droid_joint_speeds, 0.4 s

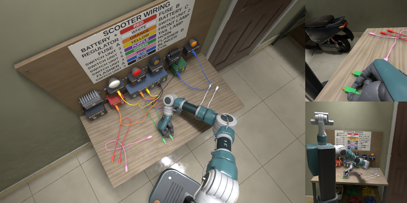R joints 1 57 -16 77 111 -96 -58, 292 -324 13, -64 31 -70, 43 90 1, 0, tips 17 35 124, 16 56 125, 7 44 72, -10 41 64, -21 39 58. Torso joints 739. Base. Camera 289 -115 1127, 17 -29 -94, -87 -49 0

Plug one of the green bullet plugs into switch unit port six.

[-0.07, 0.09, 0.08, 0.15, 0.08, 0.00, 0.10, 1.00, -0.001, -0.020, 0.013, -0.003, 0.020, 0.013, 0.000, 0.000, -0.007, 0.000, 0.000, -0.007, 0.000, -0.001, -0.006, 0.000, 0.000, 0.000, 0.000]
